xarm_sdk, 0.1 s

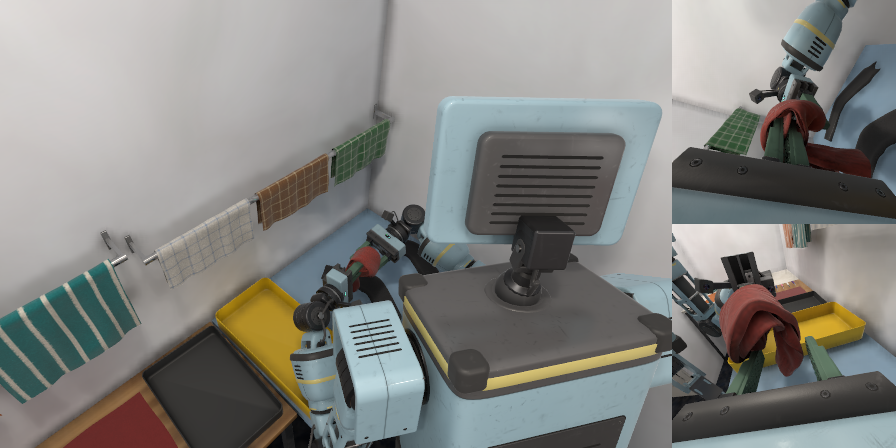R 463 140 196, -46 85 -27, 88 48 0, 56. L 426 152 246, 64 -76 1, -5 -6 -100, 4. Base. Camera -265 391 1099, 70 -17 -70, -21 -98 2
right.set_servo_cartesian([463.1, 139.7, 196.2, 179.1, -74.5, 119.3])
right.set_gripper_position(434)
left.set_servo_cartesian([425.7, 152.4, 245.5, -89.2, -4.2, -140.0])
left.set_gripper_position(31)
base.move(0.0, 0.0, 0.0)

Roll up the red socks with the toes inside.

right.set_servo_cartesian([455.2, 154.6, 192.2, 179.4, -74.5, 119.0])
left.set_servo_cartesian([425.8, 152.6, 245.3, -89.2, -4.3, -140.0])
left.set_gripper_position(30)
